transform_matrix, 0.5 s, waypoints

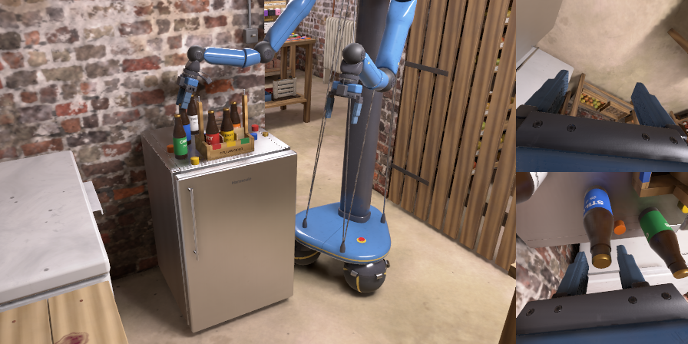R 654 -507 1036, 36 -13 -92, 34 94 0, 44. L 558 216 1094, 27 0 -96, 0 100 0, 94. Base. Camera 1939 913 1626, -71 -55 -44, -61 79 -1
right matrix: -0.868 0.345 0.358 0.654 0.319 0.939 -0.132 -0.507 -0.382 -0.001 -0.924 1.036; gripper: 0.044
left matrix: -0.962 0.003 0.273 0.558 0.004 1.000 0.001 0.216 -0.273 0.002 -0.962 1.094; gripper: 0.094
base: 0.000 0.000 0.000

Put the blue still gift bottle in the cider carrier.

right matrix: -0.867 0.345 0.358 0.654 0.319 0.939 -0.133 -0.508 -0.382 -0.001 -0.924 1.036; gripper: 0.000
left matrix: -0.963 0.003 0.270 0.558 0.002 1.000 -0.003 0.216 -0.270 -0.003 -0.963 1.094
base: -0.001 0.000 0.000
